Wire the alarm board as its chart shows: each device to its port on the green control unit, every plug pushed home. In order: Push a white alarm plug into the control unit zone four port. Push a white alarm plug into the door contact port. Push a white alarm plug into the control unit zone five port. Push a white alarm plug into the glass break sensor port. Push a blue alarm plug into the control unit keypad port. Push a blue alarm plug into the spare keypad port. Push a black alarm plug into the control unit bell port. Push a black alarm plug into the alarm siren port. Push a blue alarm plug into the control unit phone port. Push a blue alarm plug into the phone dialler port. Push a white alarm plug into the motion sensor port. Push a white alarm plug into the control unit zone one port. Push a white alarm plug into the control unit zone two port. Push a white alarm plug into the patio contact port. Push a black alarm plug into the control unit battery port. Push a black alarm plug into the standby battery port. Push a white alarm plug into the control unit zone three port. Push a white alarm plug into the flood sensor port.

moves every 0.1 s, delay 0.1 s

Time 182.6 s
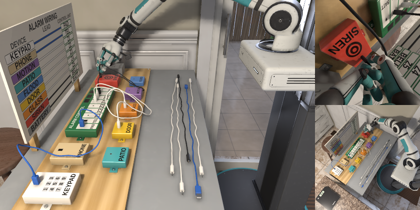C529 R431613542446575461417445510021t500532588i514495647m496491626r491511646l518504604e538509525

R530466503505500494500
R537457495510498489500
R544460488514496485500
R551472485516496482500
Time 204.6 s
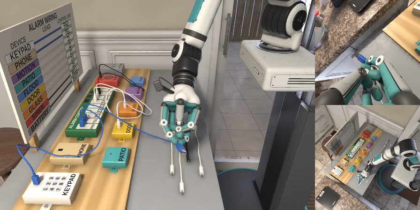C529 R510599385486566426504575566016t500532588i506495643m496491626r494503643l518504604e565472459

R462484512499479527500
R461491512500479527500
R461496513500479527500
R461498513501479527500
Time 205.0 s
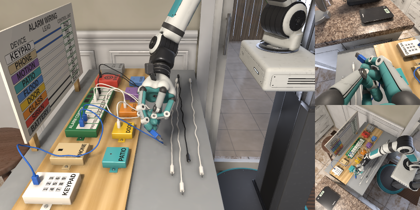C529 R492593390486559420453567558016t500532587i506495643m496491626r494503643l518504604e559474464

R462499512501480527500
R463499511501480527500
R463499512501480527500
R463499512501480528500
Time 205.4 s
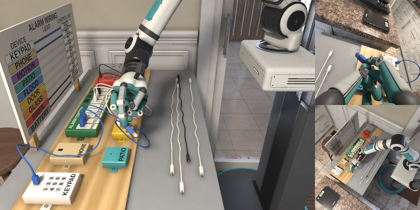C529 R475593395489555417415538537017t500532588i506495643m496491626r494503643l518504604e549482466

R464499512501480528500
R464499511502481528500
R464499511502481528500
R463499511502481528500
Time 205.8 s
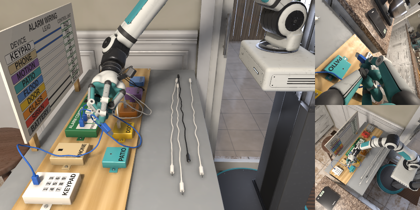C529 R458593400492552415400497508016t500532587i506495643m496491626r494503643l518504604e540491469

R462499512502482529500
R461500512502483529500
R461502513502483529500
R462511512503483528500
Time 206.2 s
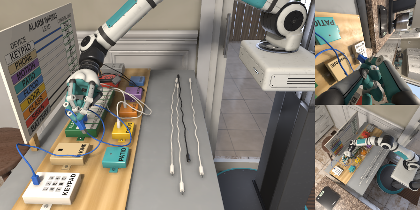C529 R439594405493552415416451477017t500532588i506495643m496491626r494503643l518504604e529508472

R464520511504484526500
R474527508503489519500
R485528505501495511500
R493520503
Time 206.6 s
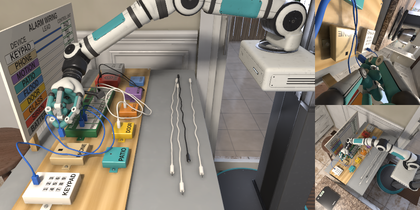C529 R426605408494553416439431461016t500532588i506495643m496491626r494503643l518504604e523529474

R497509502
R500502502
R501500501500500501500
R501499501
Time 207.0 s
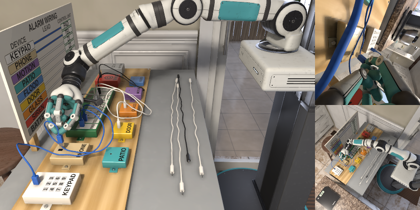C529 R425608409493553416440430461016t500532588i506495643m496491626r494503643l518504604e522532474

hold
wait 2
R502498501
hold
hold
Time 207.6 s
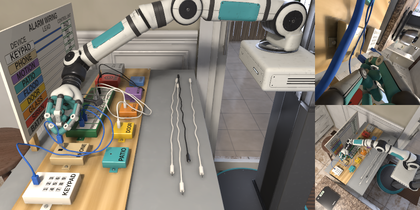C529 R425608409493553416440430461016t500532588i506495643m496491626r494503643l518504604e522532474

R500499499503498501500
R498500497506497502500
R498502496506497503500
R498502497506498503500
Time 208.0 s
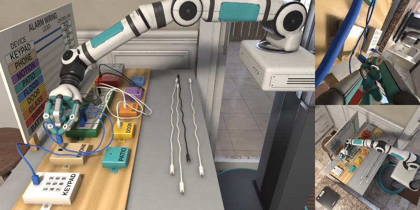C529 R425609408494557418442431456017t500532588i506495643m496491626r494503643l518504604e522534473

R500502499504499502500
R502503501
R505503506
R507500511
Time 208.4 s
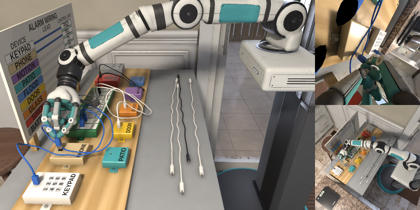C529 R424611407494561421445432451016t500532588i506495643m496491626r494503643l518504603e522535472

R508498512
R507499509
R502498501
R498496494
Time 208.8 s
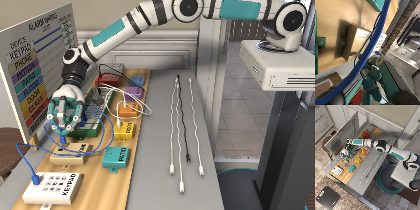C529 R426611411494561421445432451016t500532588i506496642m496491626r495503642l518504604e523530473

R496495491
R495493492
R497494495500500500500
Rr510493492
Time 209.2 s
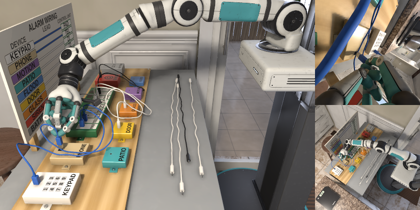C529 R424609408494562421445432451016t500532589i506496642m496491626r495503642l518504603e522533472

hold
R501497501
hold
hold
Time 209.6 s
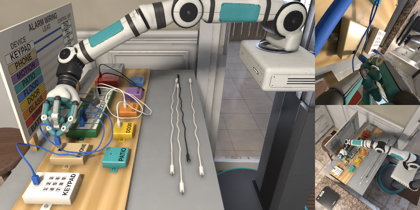C529 R424609407494562421445432451016t500532588i506496642m496491626r495503642l518504604e522534472

R502497502501500500500
R504495503502500500500
R506495507
R508498511501500500500
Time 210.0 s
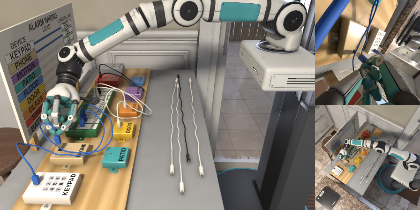C529 R424608408494563422445433450016t500532588i506497642m496491626r495503642l518504604e522532471

R506500511
R505502508
R503502504
hold
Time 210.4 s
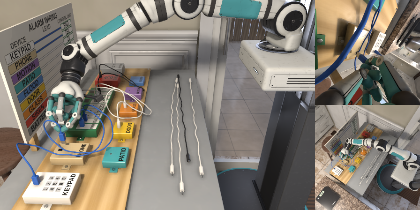C529 R427609412494564423445434449016t500532587i506497642m496491626r495503642l518504604e523528473

hold
R502499501
hold
hold
R500502501499500502500
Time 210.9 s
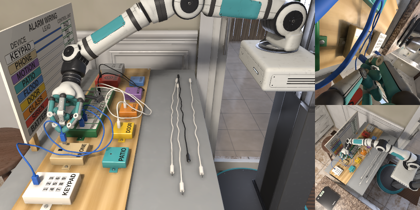C529 R427609412494564423445434449016t500532588i506497642m496491626r495503642l518504603e523528473

R499505501498500503500
R499505498498500502500
R497501493
R496499488
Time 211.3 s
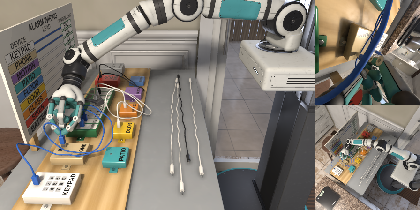C529 R425611410493562422447431451016t500532588i506497642m496491626r495503642l518504604e522531473

R497499487
R498498488
R499498492
R501498500
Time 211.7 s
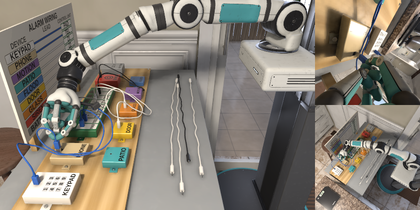C529 R424611405493562422447431451016t500532588i506497642m496491626r495503642l518504604e522535471

R503497507
R503496510
R502496509
R501498506
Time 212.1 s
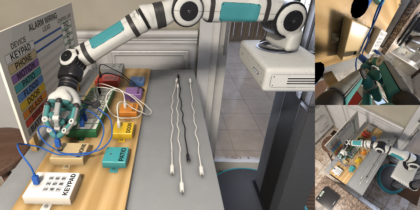C529 R424610407493562422447431451016t500532587i506497642m496491626r495503642l518504604e522533471

R501498503
hold
hold
hold
R507500500501500499500
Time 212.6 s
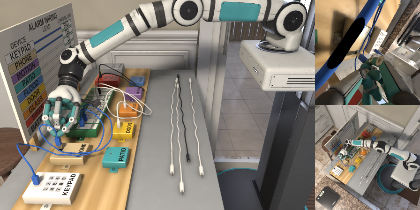C529 R424610408493562422447431451016t500532588i506497642m496491626r495503642l518504604e522533472

R513500499
R517500495
R516500492
R511500486
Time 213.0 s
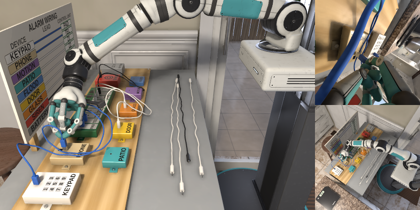C529 R429611406493562422446432450016t500532587i506497642m496491626r495503642l518504604e523527471

R506499481
R503499481
R500498486
R497498499
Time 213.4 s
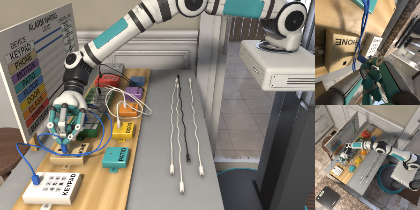C529 R431611399493563422446432450016t500532588i506497642m496491626r495503642l518504604e525525467

R492497512500500500500
R489496521
R489497522
R490497518
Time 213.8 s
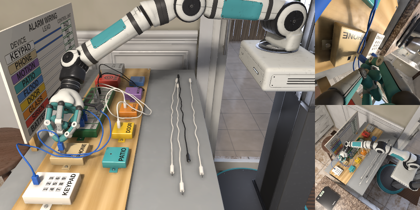C529 R427611404493563422446432450016t500532588i506497642m496491626r495503642l518504604e523529469

R494498513
R498498507
hold
R501499501
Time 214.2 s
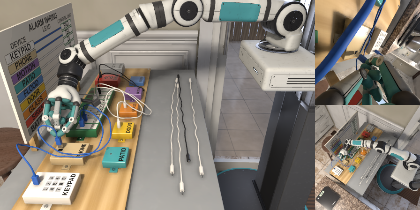C529 R424610408494563422446432450016t500532588i506497642m496491626r495503642l518504604e522533472

hold
hold
hold
R502499500
R502500499
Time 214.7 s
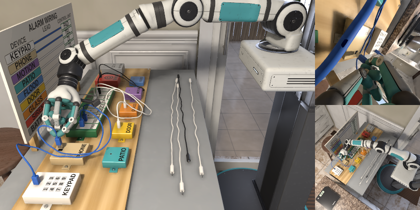C529 R424610408493563422446432450016t500532588i506497642m496491626r495503642l518504604e522533472

R502501499
R502501500
R501501501
R501502501
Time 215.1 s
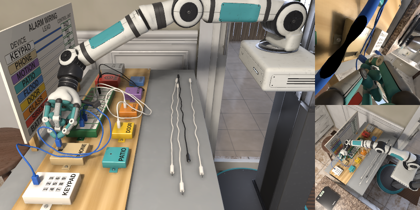C529 R424611407493563422446432450016t500532588i506497642m496491626r495503642l518504604e522534471

R501502502499500500500
R501502503498500500500
R502502503502500499500
R502502502508501499500
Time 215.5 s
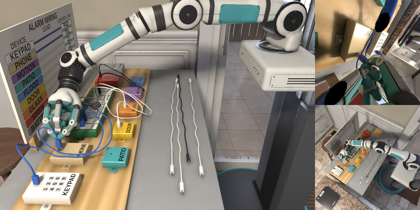C529 R424613408494563422445433450016t500532588i506497642m496491626r495504643l518504603e522536472

R502502500511501500500
R502502500512501500500
R502501500508501500500
hold
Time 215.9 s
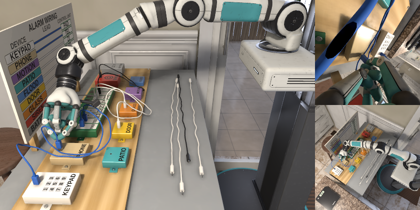C529 R424613408493573432445440442016t500532588i507498642m496491626r496505643l518504604e523533469

R502500502501500500500
hold
R501500501
R501499501
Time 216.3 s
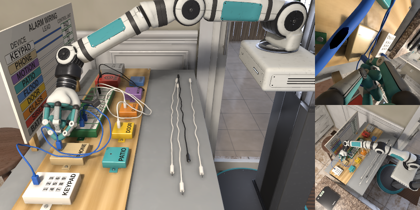C529 R424614408493574433445441441016t500532588i507498642m496491626r496505643l518504603e523532469

R502496501
R502492501
R502490501
R501489501495500500500
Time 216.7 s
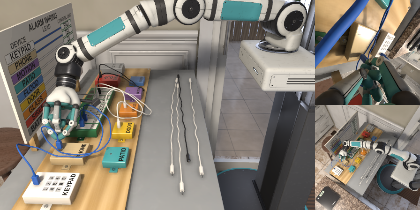C529 R424612408493574433444441441016t500532587i505497642m496491626r494503643l518504604e523531469

R501492502485499500500
R501490503481498500500
R501480503
R503465504496500501500
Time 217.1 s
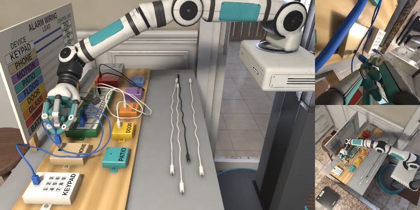C529 R424608409494560420445431452016t500532588i505497642m496491626r494503643l518504604e522533472

R505451504
R505445511
R506448523
R509458536
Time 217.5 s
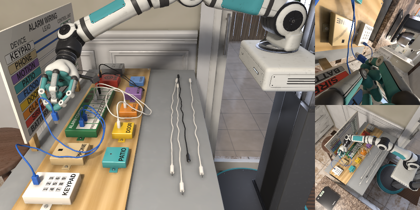C529 R425587412493559419446430454016t500532587i505497642m496491626r494503643l518504604e525519474

R511471547
R510493546
R505520531
R500541509
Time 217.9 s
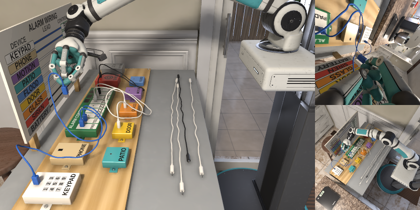C529 R429579430493559419446430454016t500532588i505497642m496491626r494503643l518504604e529506483

R497549489
R495548474
R493543464
R494533462
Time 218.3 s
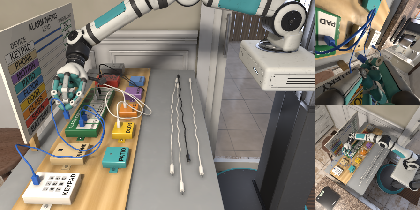C529 R427600423494559419445430453016t500532588i505497642m496491626r494503643l518504603e524519481

R496519466
R499507475
R500501486
R501499495500500500500
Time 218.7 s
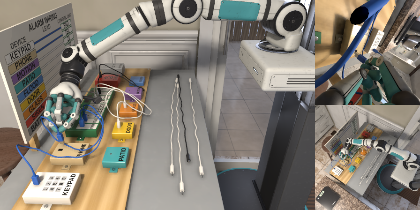C529 R425608409494559419445431453016t500532588i505497642m496491626r494503643l518504604e522532473

hold
hold
R501501500498500501500
R500503499496500502500
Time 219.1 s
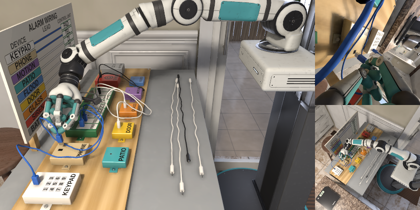C529 R425609409494558419446430454016t500532588i505497642m496491626r494503643l518504603e522533473

R500504499495500502500
R501502500495500502500
R501500500
R501500500
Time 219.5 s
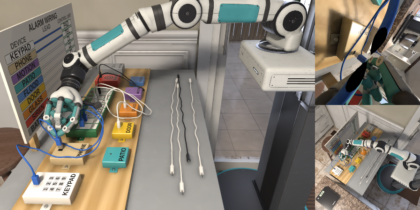C529 R424610408493553416447426458016t500532588i505497642m496491626r494503643l518504604e522535474

R501500501499500500500
hold
hold
hold
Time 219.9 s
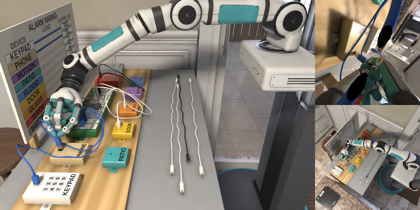C529 R424610408493552415447426459016t500532589i505497642m496491626r494503643l518504603e522536474

hold
R502500502
R501501502
R501501501
R501501500
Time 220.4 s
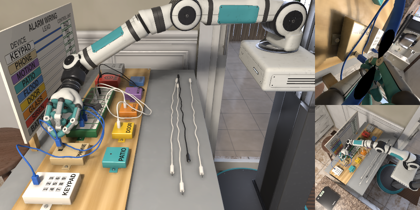C529 R424611408493552415447426459016t500532588i505497642m496491626r494503643l518504604e522537474

R501501500
R502502501
R502502502501500501500
R502501502507500501500
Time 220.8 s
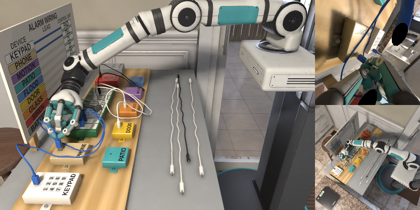C529 R424612408493552415448426458016t500532588i505497642m496491626r495504643l518504603e522538474

R503501500515501500500
R503501499519502500500
R502501499518502500500
R501501500511502500500
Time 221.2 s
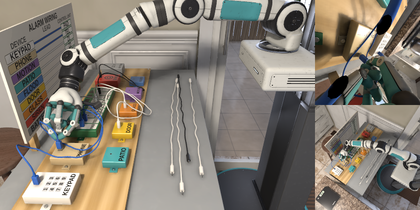C529 R425613408491569428447436444016t500532587i506499642m496491626r495505643l518504604e523531471

hold
hold
hold
R502503502
